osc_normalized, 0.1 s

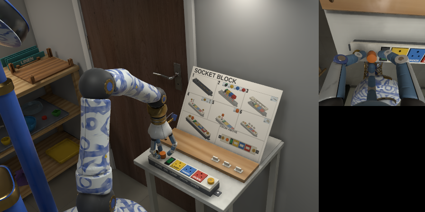R 407 202 69, 0 -1 -100, -20 -98 1, 34, tips 0 -24 147, 21 13 147, -22 12 147. Base. Camera -102 -731 934, 41 75 -52, 84 -53 -10

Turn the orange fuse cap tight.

[0.000, 0.002, 0.003, 0.006, 0.000, 0.336, 0.54, 0.000, 0.000, 0.000, 0.000, 0.000, 0.000, 0.000, 0.000, 0.000, 0.000, 0.000, 0.000]
